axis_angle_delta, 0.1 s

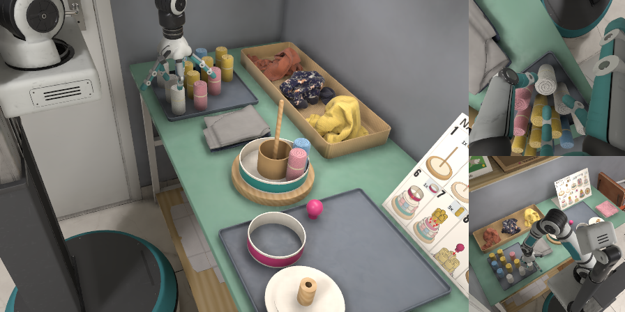R 425 187 908, 0 0 -100, 4 100 0, 59, tips 0 -38 147, 113 -36 129, 22 30 146, -22 30 146, -113 -36 129. Base. Camera 91 -933 1574, 34 69 -65, 91 -42 3

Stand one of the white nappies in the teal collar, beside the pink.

position: -0.1 0.0 -1.0; gripper: 5.5; thumb: 0.0 0.4 0.0; index: 0.0 0.0 0.0; middle: -0.2 -0.2 0.1; ring: 0.2 -0.2 0.1; little: 0.0 0.0 0.0
base: 0.0 0.0 0.0
